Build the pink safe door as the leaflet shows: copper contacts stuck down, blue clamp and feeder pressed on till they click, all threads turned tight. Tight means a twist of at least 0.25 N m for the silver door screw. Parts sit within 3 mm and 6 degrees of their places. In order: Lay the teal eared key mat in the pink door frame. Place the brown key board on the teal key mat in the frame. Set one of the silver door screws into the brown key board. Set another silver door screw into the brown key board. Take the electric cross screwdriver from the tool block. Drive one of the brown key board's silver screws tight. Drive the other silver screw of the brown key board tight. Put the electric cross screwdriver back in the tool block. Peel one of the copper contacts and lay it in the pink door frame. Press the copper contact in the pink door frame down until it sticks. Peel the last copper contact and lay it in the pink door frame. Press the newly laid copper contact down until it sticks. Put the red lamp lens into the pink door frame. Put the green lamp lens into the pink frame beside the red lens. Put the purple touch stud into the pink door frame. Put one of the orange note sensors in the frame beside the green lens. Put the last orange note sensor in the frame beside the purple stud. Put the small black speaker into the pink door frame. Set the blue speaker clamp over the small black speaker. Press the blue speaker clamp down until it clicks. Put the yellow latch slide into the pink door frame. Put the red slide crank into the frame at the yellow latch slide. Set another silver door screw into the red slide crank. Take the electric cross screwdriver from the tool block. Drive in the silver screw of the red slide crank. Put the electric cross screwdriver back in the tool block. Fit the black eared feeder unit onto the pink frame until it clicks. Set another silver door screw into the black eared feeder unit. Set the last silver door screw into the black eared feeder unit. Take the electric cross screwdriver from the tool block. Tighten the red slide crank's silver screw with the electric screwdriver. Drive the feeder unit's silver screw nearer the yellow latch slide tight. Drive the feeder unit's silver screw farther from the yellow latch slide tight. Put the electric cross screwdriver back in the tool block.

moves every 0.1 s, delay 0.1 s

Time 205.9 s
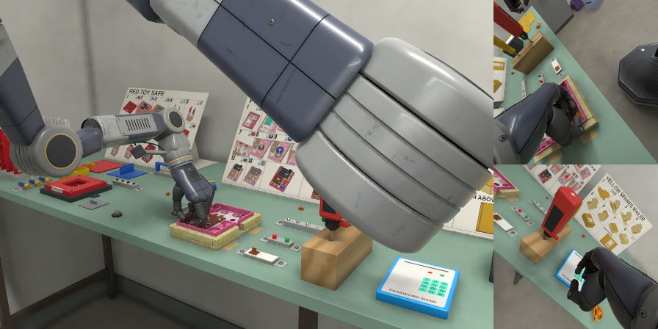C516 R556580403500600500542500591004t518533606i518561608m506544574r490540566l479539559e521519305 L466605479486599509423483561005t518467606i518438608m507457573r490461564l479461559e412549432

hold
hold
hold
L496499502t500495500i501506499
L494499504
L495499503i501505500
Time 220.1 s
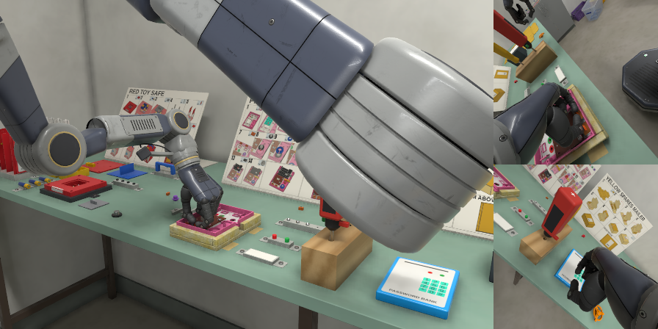C516 R556580403500600500542500591004t518533606i518561608m506544574r490540566l479539559e521519305 L472605475491599506425490565000t518466607i519446608m507455563r490457555l478458551e414549432

L499500500t499500500i500501500
Lt500502500i500498500
Lt500503501i500497500
Lt501504500i500494500m500500501r500501501l500500501
Lt500501500i499495500m500500502l500501501
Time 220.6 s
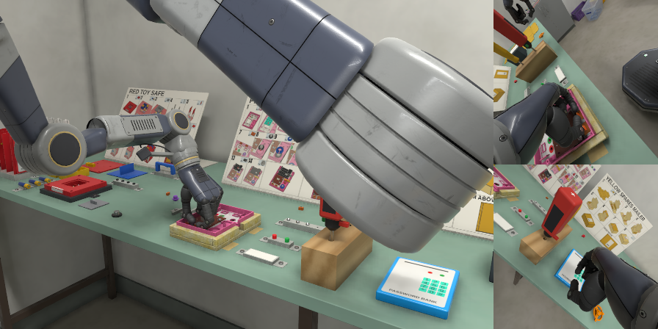C516 R556580403500600500542500591004t518533606i518561608m506544574r490540566l479539559e521519305 L472605475491599506425490565005t518469607i519443608m507455563r490457556l478458551e414549432

hold
Li500498500r500500501
Lt500499500i500499500m500501504r500501502l501501504
Lm500500506r500502506l501501503
L499499499m499500506r500500505
L499497499m499500505r500501503l501502503
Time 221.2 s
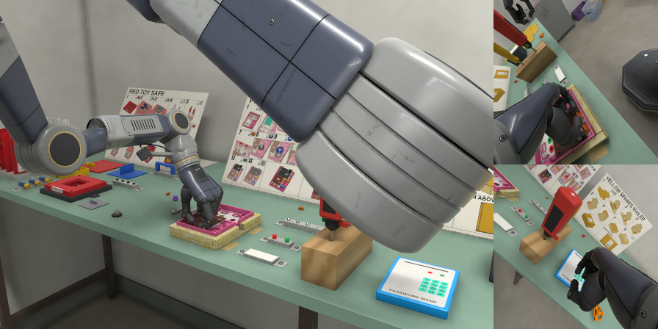C516 R556580403500600500542500591004t518533606i518561608m506544574r490540566l479539559e521519305 L472605475491599506425490565006t518468607i519439608m507456569r491459561l478460555e414549432

L499497500m500501504r500500502
L498498500t500499500m500500502r499500502
Lm500500501r499500502l500500502
Lr500500502
hold
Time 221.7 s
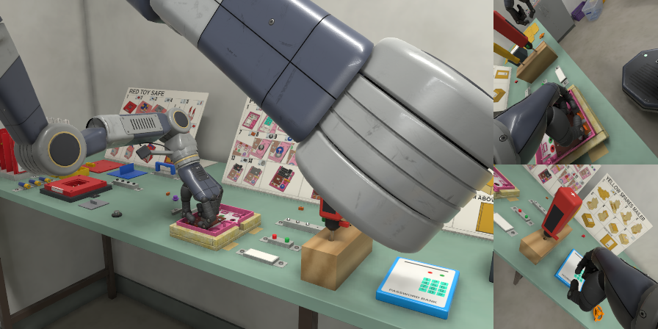C516 R556580403500600500542500591004t518533606i518561608m506544574r490540566l479539559e521519305 L472604475491599506425490565005t518467607i519439608m506456574r490459565l479462558e414549432

L498500501t500496500i500505500r500500501l500499501
L496500503
L495499504i500506499
L496499502t500498499i501506499
Li501505500
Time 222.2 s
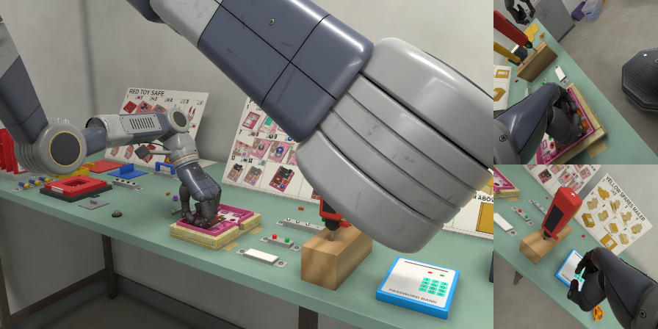C516 R556580403500600500542500591004t518533606i518561608m506544574r490540566l479539559e521519305 L471604477492599506425490565000t518463607i519446608m506456574r490459566l479461559e414548432

Lt499498500i500504500
Lt500498500i500502500
Lt500496500
Lt500495500
Lt500498499i500503499
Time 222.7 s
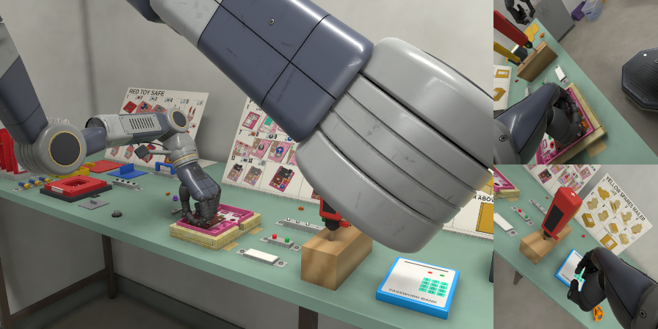C516 R556580403500600500542500591004t518533606i518561608m506544574r490540566l479539559e521519305 L471604477491599506425490565000t517459607i519448609m506456574r490459566l479461559e414548432

L499501500t501497497i501505497m500500497r500500497l501500497
L499503500t501498498i501504498
L499503500m500500497r500500497
L499503500t500498499m500500497r500500497l500499498
L498505500r500499498
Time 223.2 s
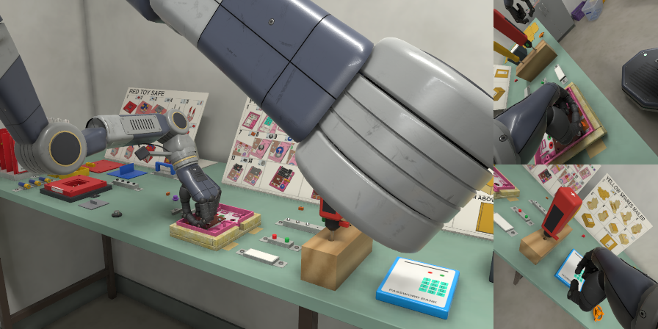C516 R556580403500600500542500591004t518533606i518561608m506544574r490540566l479539559e521519305 L471605477492599506425490565000t518460606i520450607m506456570r490459562l479461556e414548432

L498507500i500501500
L498508500t500498499i500501500
L497510500t501489494i501508495
L497510500t503480488i503516489m500500499r500500499l500500499
L497510500t503476484i504520485m500500497r500499497l500499498
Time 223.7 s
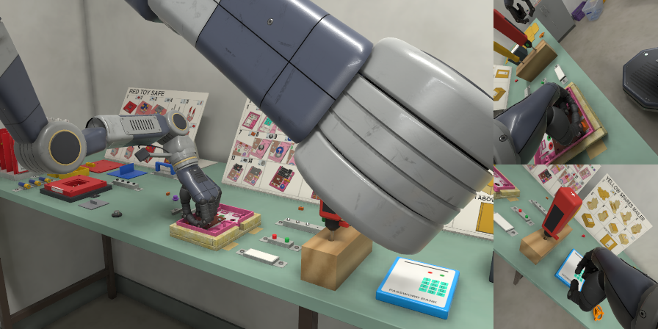C516 R555580403500600500542500591004t518533606i518561608m506544574r490540566l479539559e522519305 L472605477492600506425490565000t518460605i520450605m506456568r490459560l479460555e414548433

Li504519486
Lt504477485m500500497r500499497l500499498
Lm500499498r500499498l500499498
Lm500499498r500499498
Lm500499498l500500499
hold
Lt503480489i504516489m500499497r499499498l500499498
